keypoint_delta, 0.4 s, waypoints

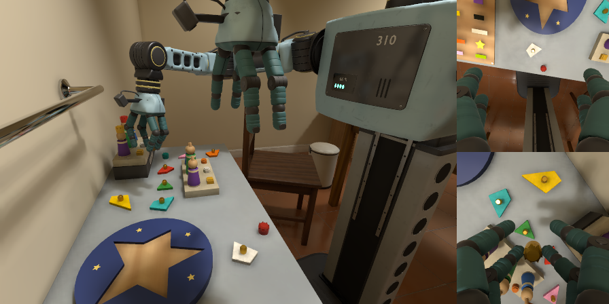R -215 221 567, -9 98 -15, -88 -1 47, 39, tips 19 -28 131, 19 27 131, -19 19 133, -19 -19 133. L 22 72 327, 0 100 0, -39 0 92, 112, tips 19 66 131, 19 -66 131, -19 -66 131, -19 66 131. Base. Camera 368, 1 39 92, 100 -2 0

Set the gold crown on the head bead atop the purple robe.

R567486492475499496506500521t500501500i500500500m500495499r500504499 L500500500500500500500500500 B500500500
